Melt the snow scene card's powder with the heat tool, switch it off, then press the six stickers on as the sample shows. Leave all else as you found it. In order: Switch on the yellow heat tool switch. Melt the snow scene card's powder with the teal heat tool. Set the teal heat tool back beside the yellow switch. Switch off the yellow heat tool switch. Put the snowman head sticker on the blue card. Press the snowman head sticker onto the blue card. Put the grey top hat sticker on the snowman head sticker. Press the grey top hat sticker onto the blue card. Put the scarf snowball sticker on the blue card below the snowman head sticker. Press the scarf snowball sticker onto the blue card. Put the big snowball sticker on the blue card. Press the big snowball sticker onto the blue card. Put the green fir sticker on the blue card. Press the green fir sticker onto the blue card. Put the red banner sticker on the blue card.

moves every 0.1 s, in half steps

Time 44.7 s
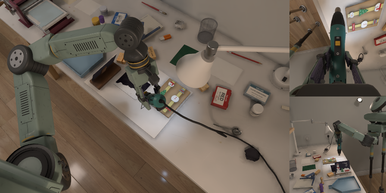C562 R500665334521593469583500555039e402637359

R527502415522500515500
R538508422522502515500e587454495
R549514433524504514500e614484502
R563522438524506514500e632488495
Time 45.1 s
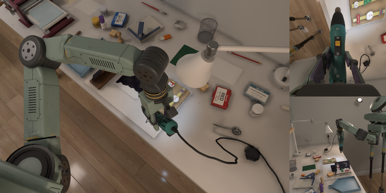C562 R508667317509599486584500554039e421627358

R573526447524506514500e640492484
R582532455526508513500e644500473
R585536463526508513500e636494459
R585536466526506513500
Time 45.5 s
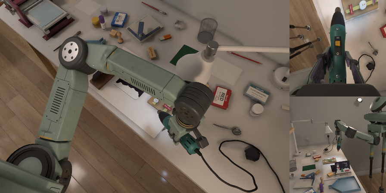C562 R525674307497600504587500549039e452626352

R585538466527506512500
R588542469528504513500
R587542472531504514500
R586544473531504514500
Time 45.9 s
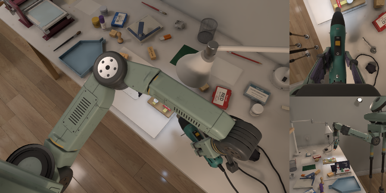C562 R544683300486596525589501546039e478625336

R580548475530504512500e598520402
R574552480528504513500e587526400
R553556486519504508500e562538433
R531562494510502503500e536540469
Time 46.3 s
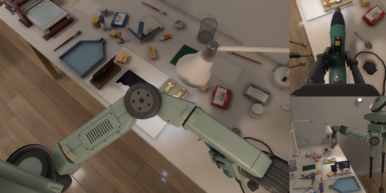C562 R559694295478587543590501544039e496631317

R513570500e519536492
R504570502
R498554501
R498532501
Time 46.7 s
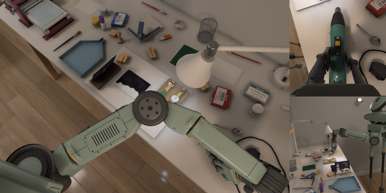C562 R561708295478587545590500544039e500638316

R500514500
R500508500
hold
hold
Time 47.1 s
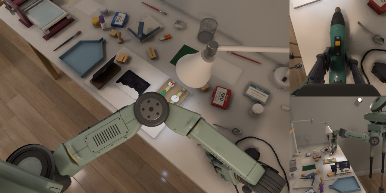C562 R561710295478586545590500544039e500640316

hold
R500502503500500500518
hold
hold
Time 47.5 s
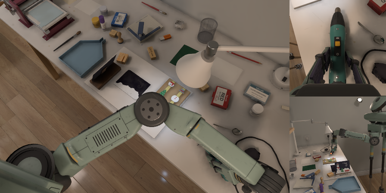C562 R561711295478586545590500544048e500640316

hold
hold
hold
R500484497495500497500
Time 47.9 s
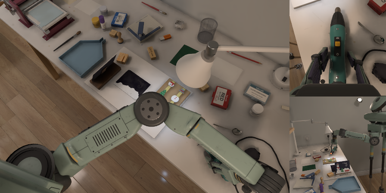C562 R561711295478586545590500544058e500640316

R500458497487500493500
R497442500480500491500
R491444502476500489500
R479458506470500485500
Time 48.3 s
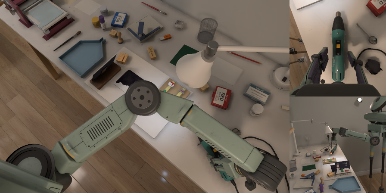C562 R560700295484593533590500544058e494634323

R467474510465500485500
R458482515462500484500
R454486516461500483500
R463488511469500486500
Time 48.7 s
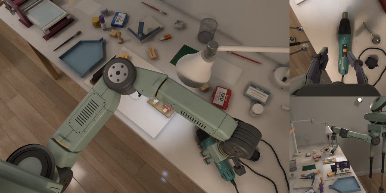C562 R552695298497600507590499544058e477633342

R482494504485500494500
hold
R500502500
hold
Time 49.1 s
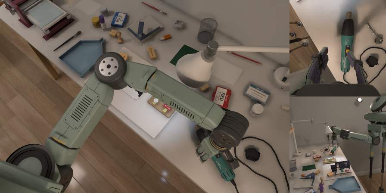C562 R549694298500600500590500544058e472634345

hold
hold
hold
R498516501
R498528501
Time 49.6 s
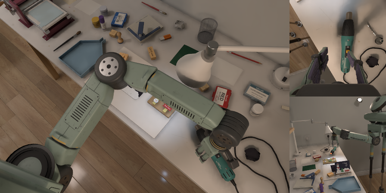C562 R549696299500600500590500544057e472635345

R498528501
R502520499
R504510492
R506506488
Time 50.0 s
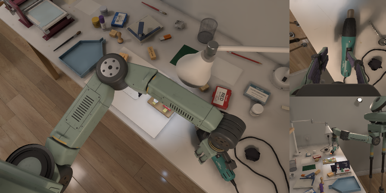C562 R550699298500600501590499544058e473637346

R508506484
R508502484
R504490489
R502476496
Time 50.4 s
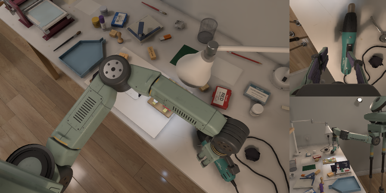C562 R551699295500600501590500544058e475636344

R502478499
hold
R500500500
hold
hold
